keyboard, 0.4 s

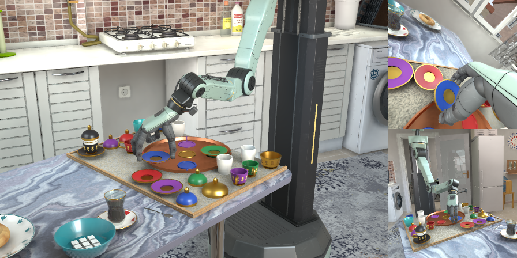R -128 611 1484, -2 100 -1, -99 -2 -15, 91, tips 19 1 149, 31 111 150, 8 112 150, -13 51 67. Base. Camera 671, 0 33 94, 100 0 0

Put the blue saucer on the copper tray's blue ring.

> d79 f2 w13 q2 x15
